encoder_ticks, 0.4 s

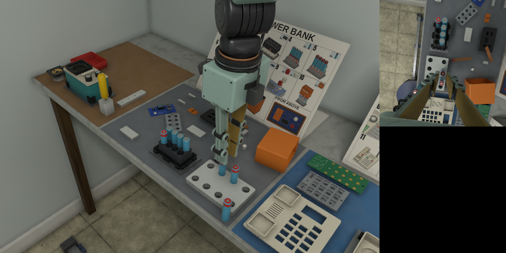R joints 34 35 118 0 27 -34, 581 -365 100, 0 0 -100, 0 -100 0, 26. Torso joints 150. Camera 261 115 643, 52 -57 -64, -73 -69 1
2430,2441,3394,2051,2356,1664,26,150

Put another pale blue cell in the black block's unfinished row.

2430,2455,3399,2051,2337,1664,26,150
